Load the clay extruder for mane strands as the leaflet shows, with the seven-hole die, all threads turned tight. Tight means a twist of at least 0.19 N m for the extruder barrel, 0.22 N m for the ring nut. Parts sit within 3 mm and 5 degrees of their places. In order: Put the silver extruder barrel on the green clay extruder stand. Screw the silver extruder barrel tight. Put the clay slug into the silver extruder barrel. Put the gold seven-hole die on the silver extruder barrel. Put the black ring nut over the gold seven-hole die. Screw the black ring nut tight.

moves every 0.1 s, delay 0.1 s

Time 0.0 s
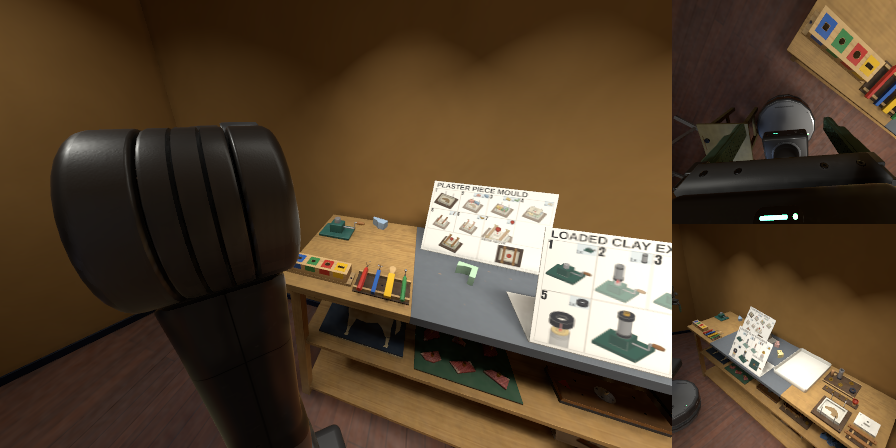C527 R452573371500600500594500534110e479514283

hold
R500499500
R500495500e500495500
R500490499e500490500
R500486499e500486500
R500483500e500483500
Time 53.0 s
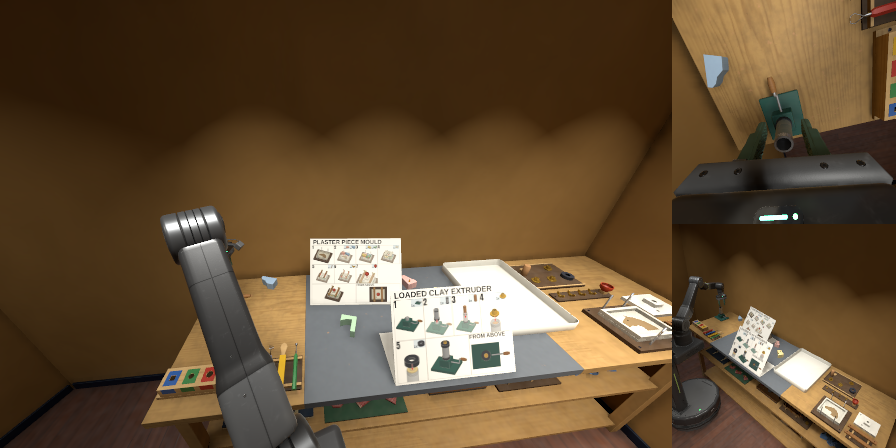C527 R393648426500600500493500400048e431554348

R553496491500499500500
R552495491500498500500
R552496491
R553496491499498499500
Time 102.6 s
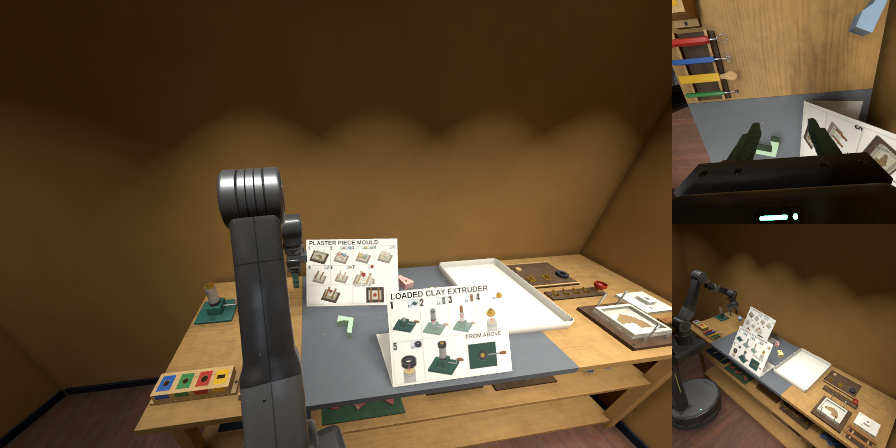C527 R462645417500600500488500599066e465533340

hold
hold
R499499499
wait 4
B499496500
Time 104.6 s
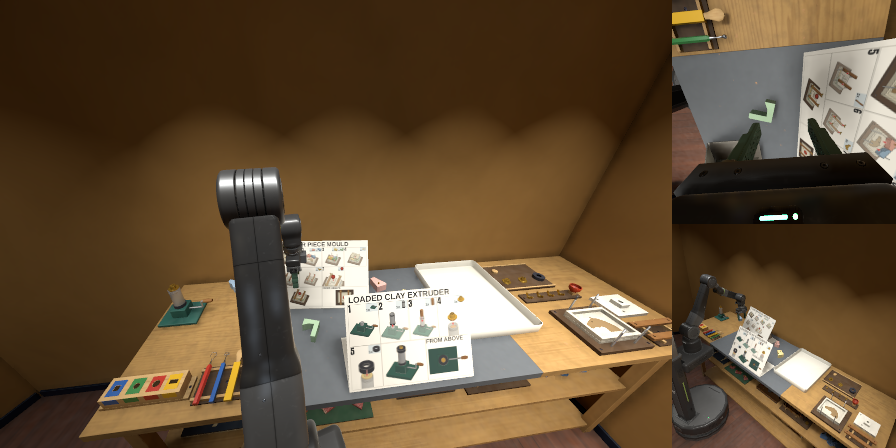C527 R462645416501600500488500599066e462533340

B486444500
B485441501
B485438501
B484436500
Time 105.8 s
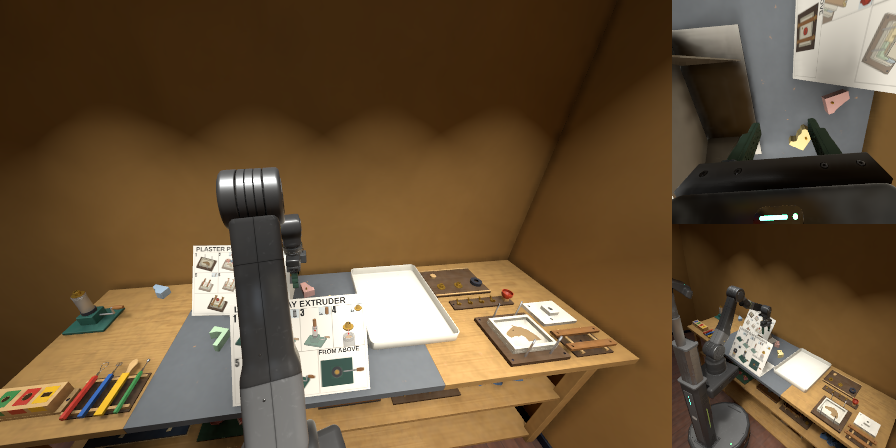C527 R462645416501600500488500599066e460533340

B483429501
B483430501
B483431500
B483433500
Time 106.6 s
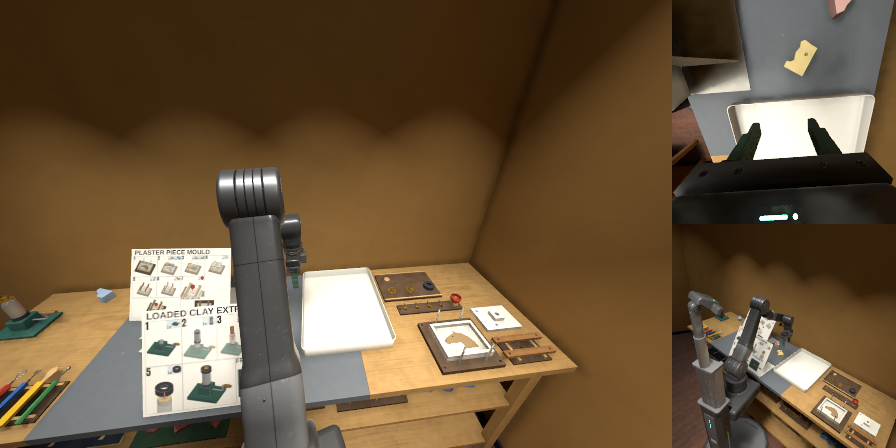C527 R462645416501600500488500599066e461533340

B486444501
B487447500
B488450500
B489454500
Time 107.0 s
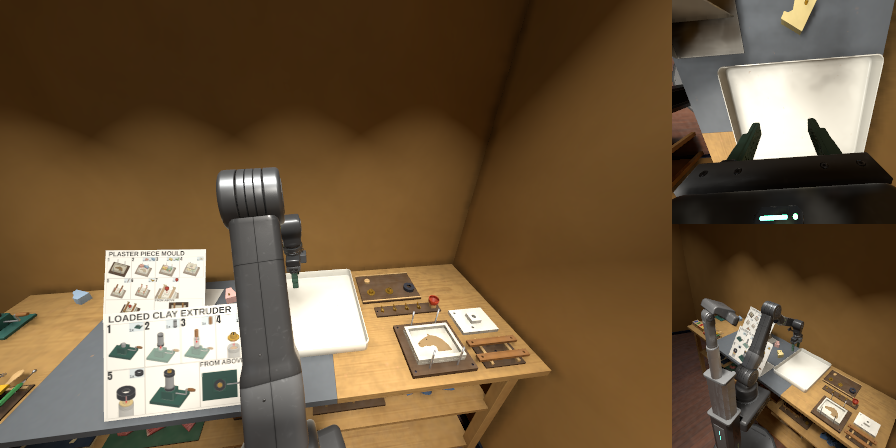C527 R462645417500600500488500599066e461533340

B489458500
B490462500
B491465501
B493469501
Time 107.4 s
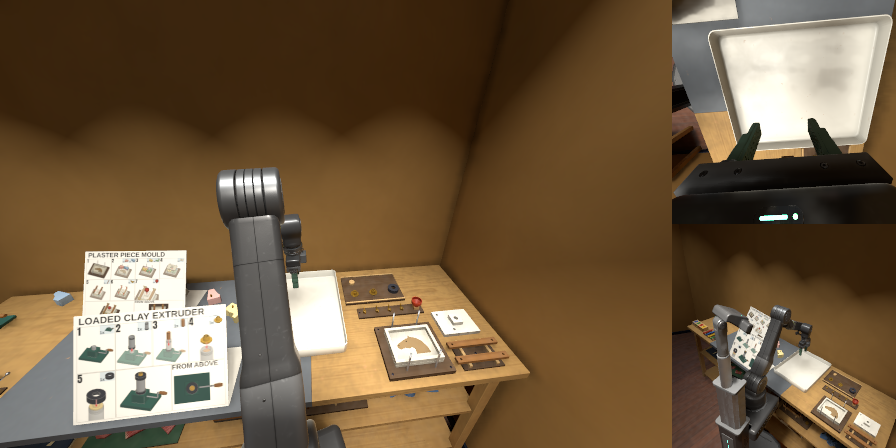C527 R462645417500600500488500599066e462533340

B494474500
B495479500
B496483500
B497487500
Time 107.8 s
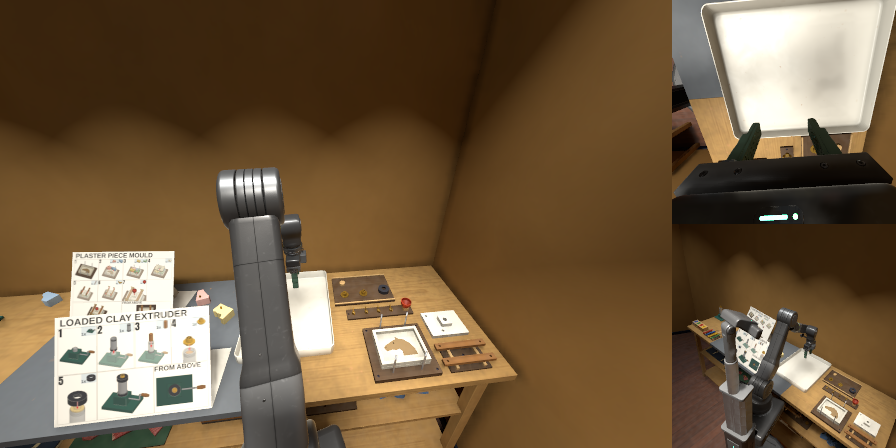C527 R462645417500600500488500599066e463533340

B498492500
hold
hold
hold
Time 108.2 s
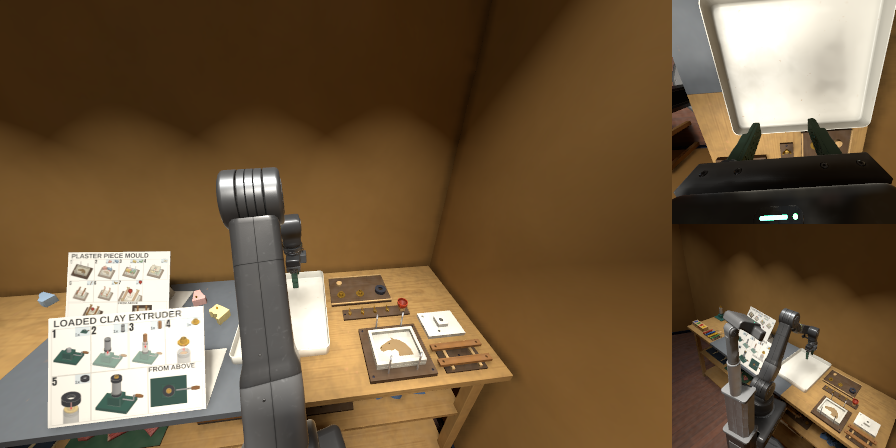C527 R462645416500600500488500599066e464533340

hold
hold
R512502504
R525505510
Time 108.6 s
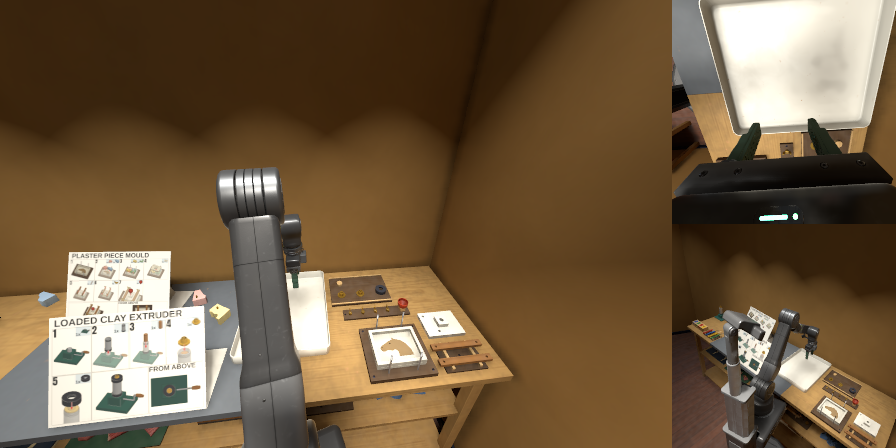C527 R463645417501600500488500599066e465533340

R537508514
R543509517
R546510518
R546510518
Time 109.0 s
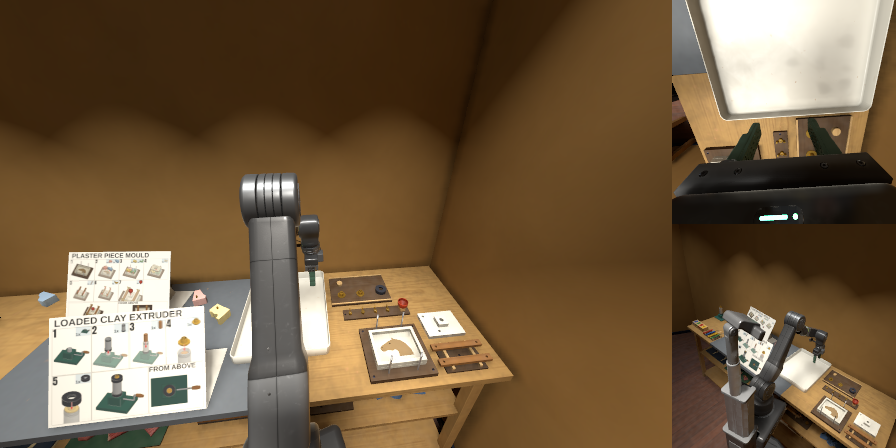C527 R479649424500600500488500599066e471537346

R547510519
R547510519
R546510518
R545510518
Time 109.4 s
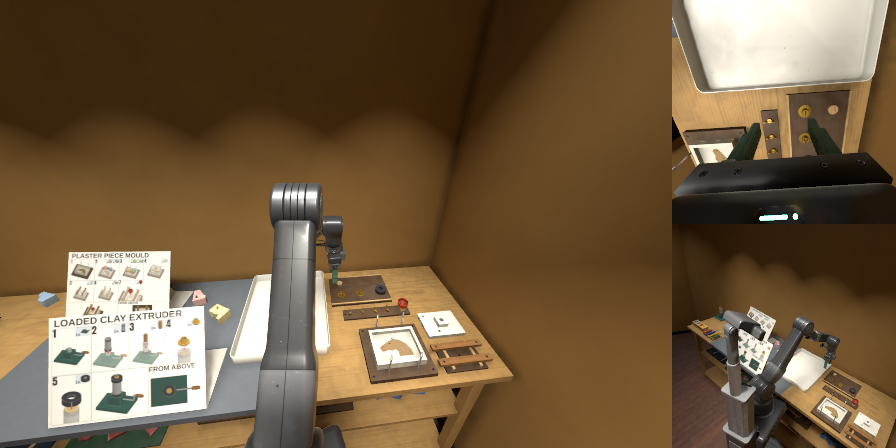C527 R500654432500600500488500599066e480544355

R546510518
R546510518
R546509518
R545510519
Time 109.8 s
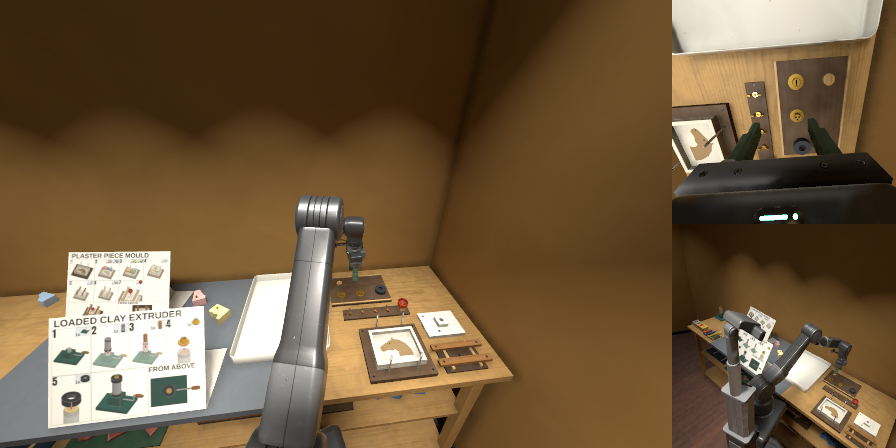C527 R521658441500600500488500599066e491554363

R545511519
R545513518501501500500
R543518516
R538526515
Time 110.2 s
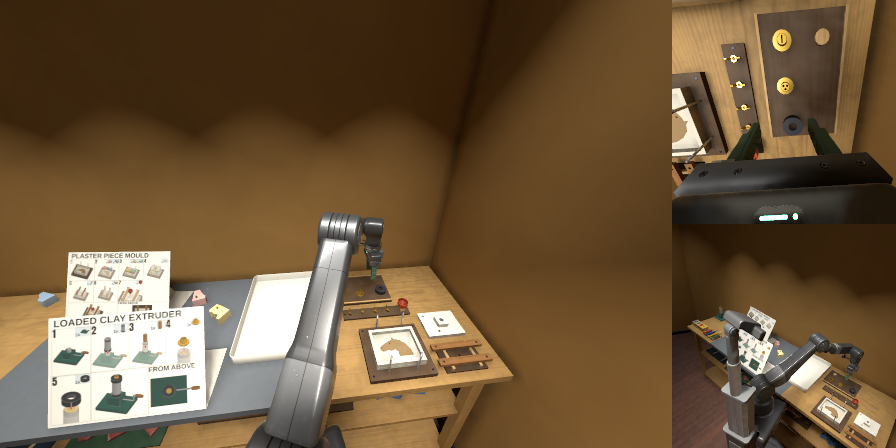C527 R541664449500600500489500599066e502568371

R530534512500500499500
R521539508
R511534504
R504525501
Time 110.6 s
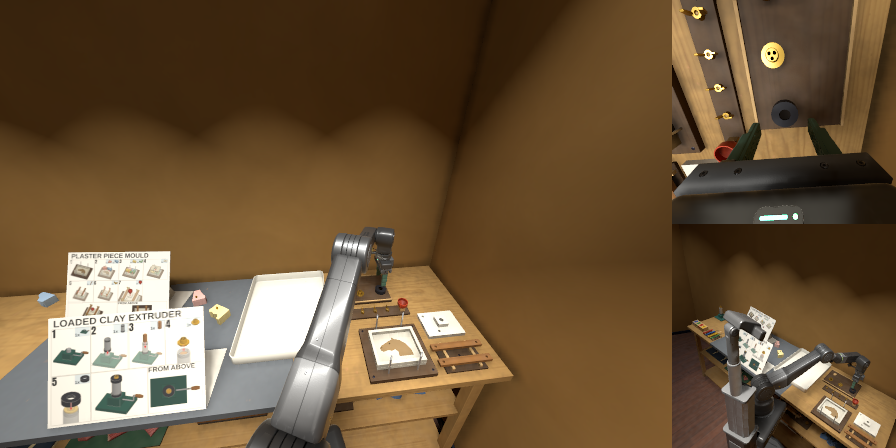C527 R553680454500600500488500599066e511587377

R501512499
hold
hold
R499499499
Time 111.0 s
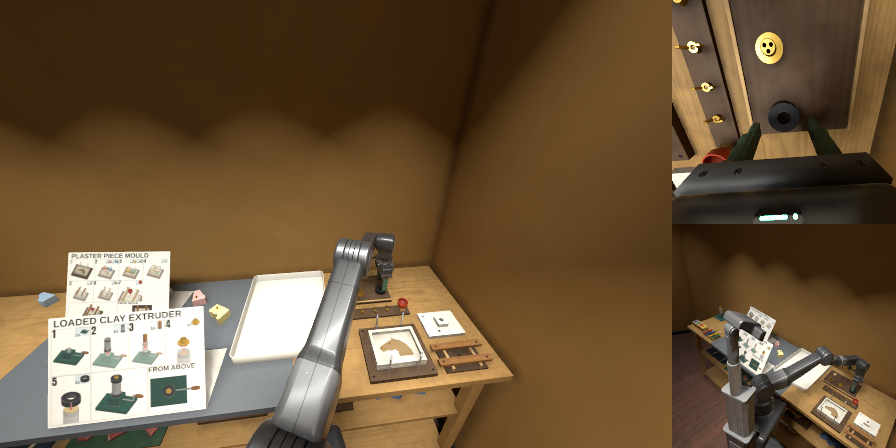C527 R554685455501600500488500599066e512592379

R499501499
R499508499
R499515499
R499518499
R499516499
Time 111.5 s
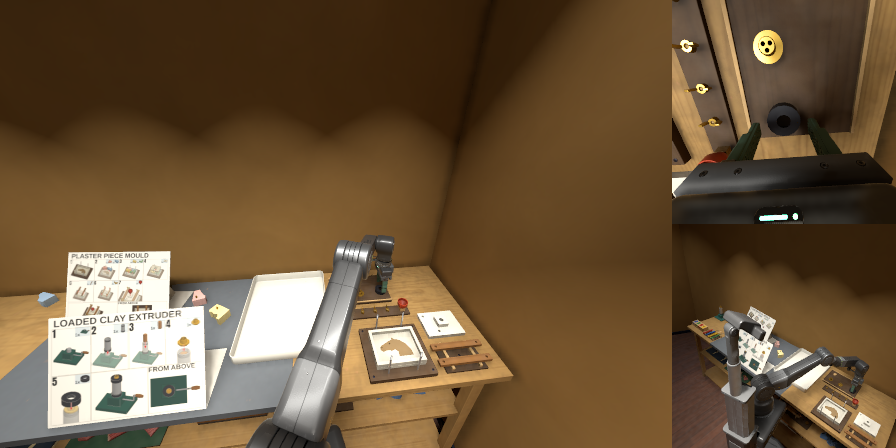C527 R554689455501600500488500599066e512594380

R499509499
hold
hold
R499499498500500500475
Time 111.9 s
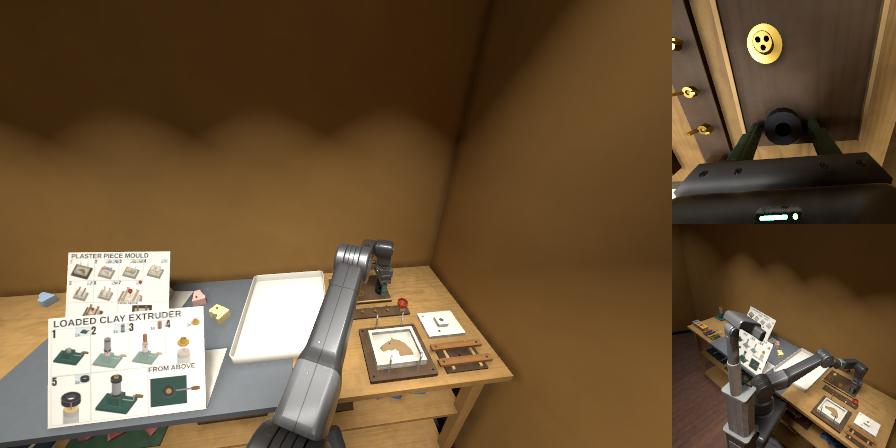C527 R554694455501600500488500599066e512597380

hold
hold
hold
hold
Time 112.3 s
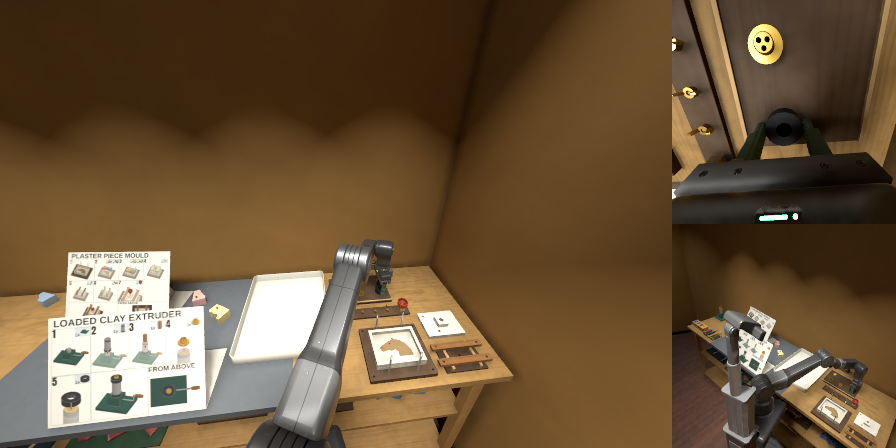C527 R554694455501600500488500599051e512597380

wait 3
R500486499500497500500
R499471499500494500500
R497458498501491500500
R493452496500488500500
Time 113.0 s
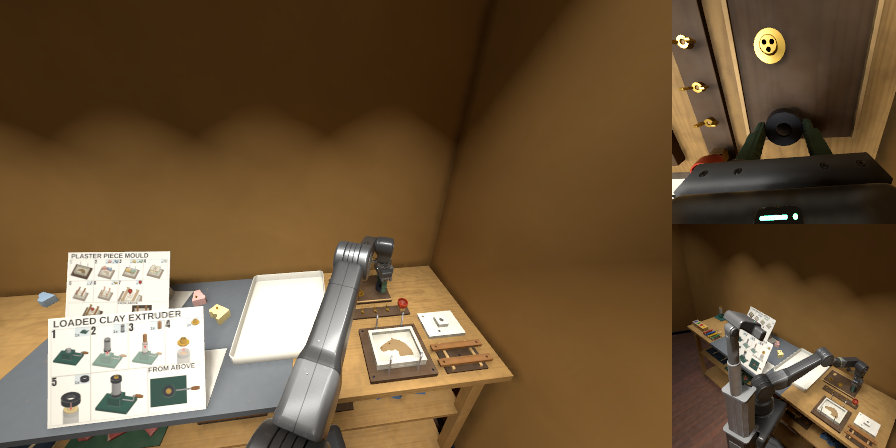C527 R554688455501600500484500599051e512593379

R484451493500485500500
R475457489500484500500
R465466485500485500500
R458475483499486500500
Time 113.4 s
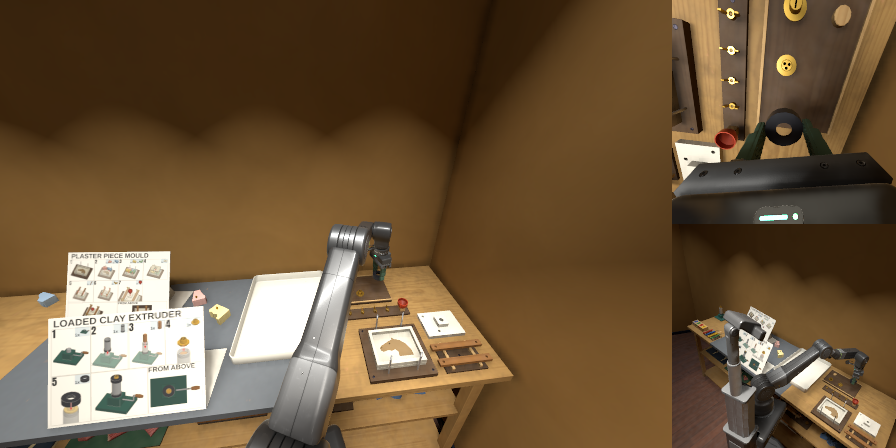C527 R547668452501600501463499593051e507576374

R455483481499487500500
R453487480500488500500
R452488480500488500500
R452488480500488501500
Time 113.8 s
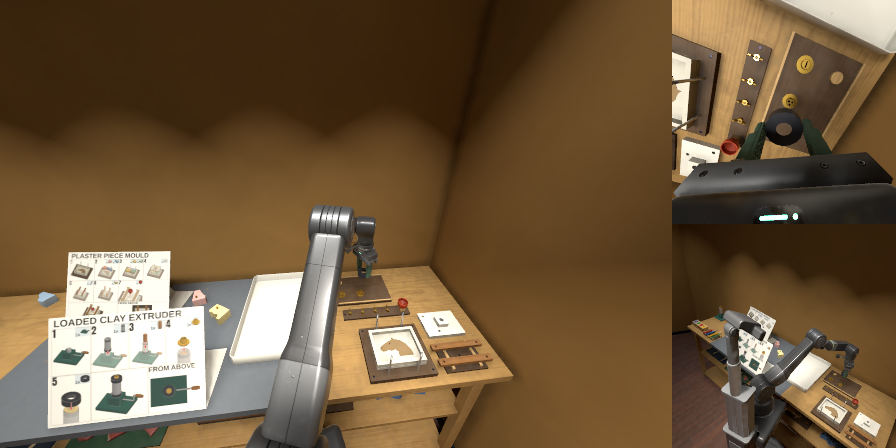C527 R528660445501600501445500584051e496560367

R453488480500487501500
R453488480500487500500
R452489481500488500500
R452489481500488500500
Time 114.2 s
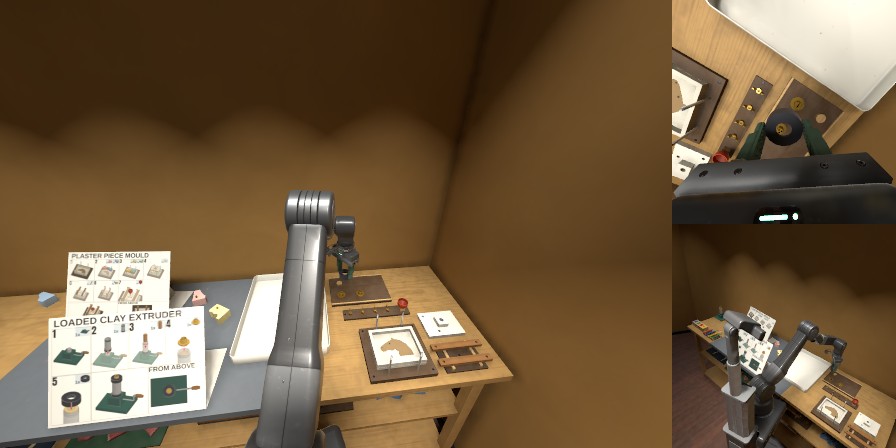C527 R507655436500600501430500571051e485548359

R453488480499488500500
R453488480499488501500
R453489480500488501500
R453489480500488500500
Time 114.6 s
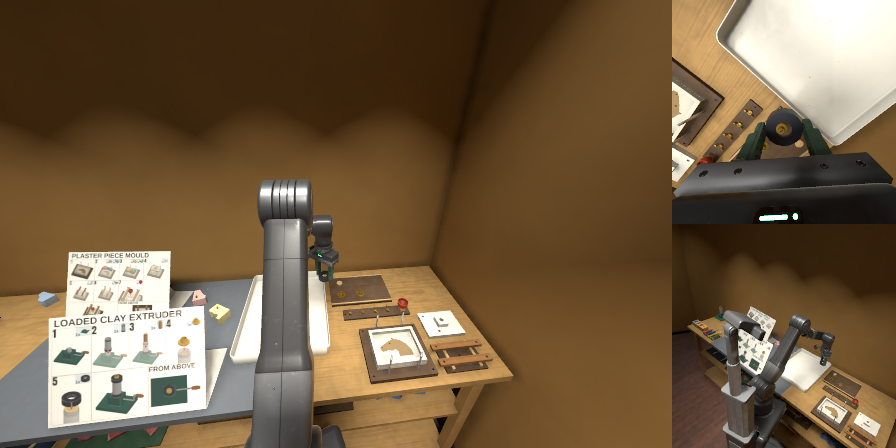C527 R486651428500600500418500557051e475541351

R453488481500488500500
R456489482500488500500
R465492485500490501500
R476494489500494501500
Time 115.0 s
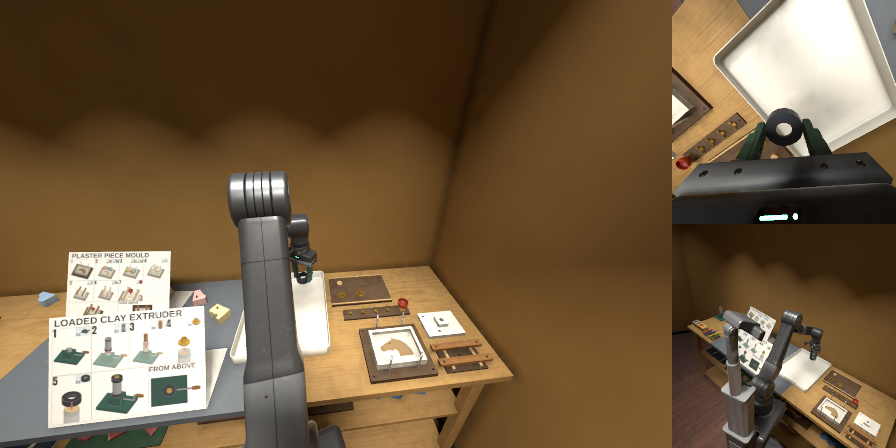C527 R465646420501600501409500540051e466535343

R488496494500497500500
hold
hold
hold
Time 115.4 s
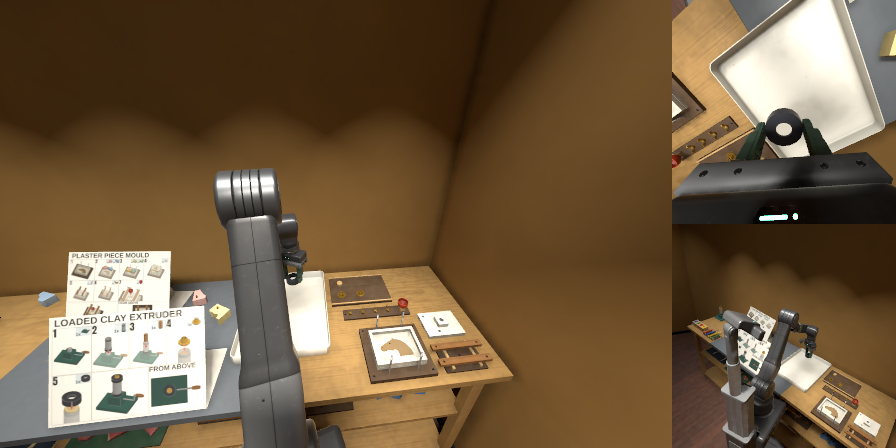C527 R459645418500600501406500535051e463534341

hold
hold
B501502500
B502507500
B502512500
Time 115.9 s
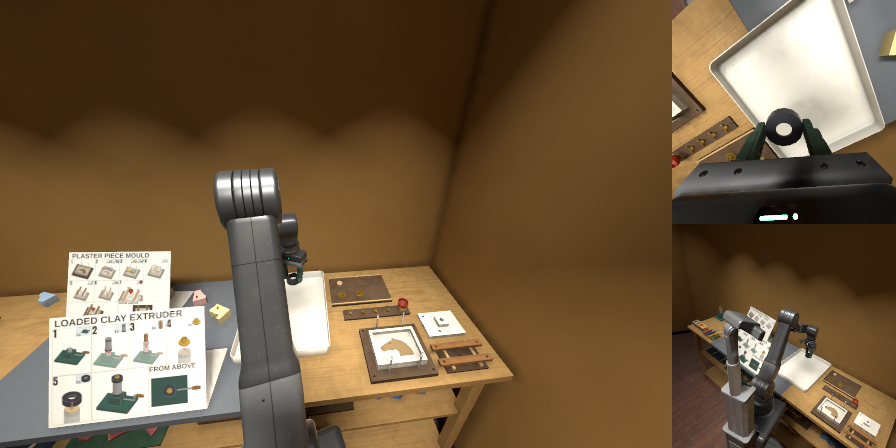C527 R459645418500600501406500535051e463534341

B503516500
R499499498500500500500 B505520500
B507525500
B507530499
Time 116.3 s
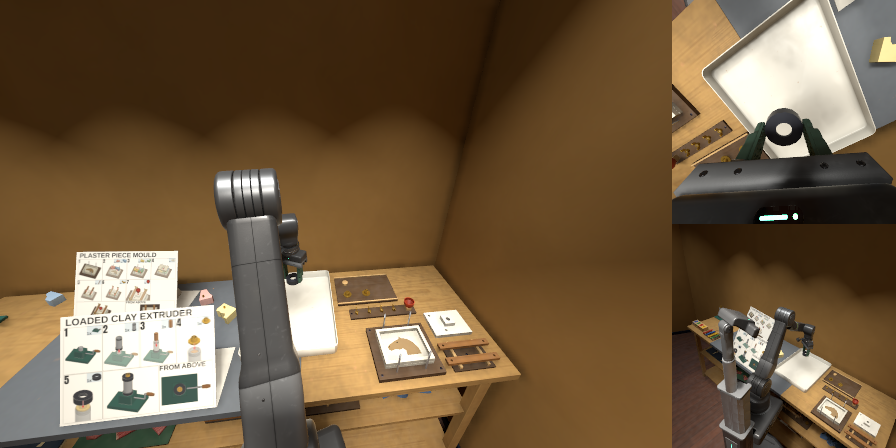C527 R459645418500600501406500535051e464534341

B508534499
B509538500
B510542500
B511545500
